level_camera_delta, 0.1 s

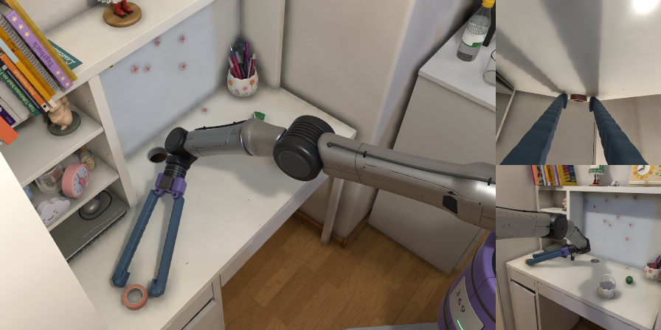R -296 1247 592, -26 34 -90, 96 -1 -28, 78. Camera 1277, 0 78 63, 100 0 0

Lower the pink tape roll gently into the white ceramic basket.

R499501498
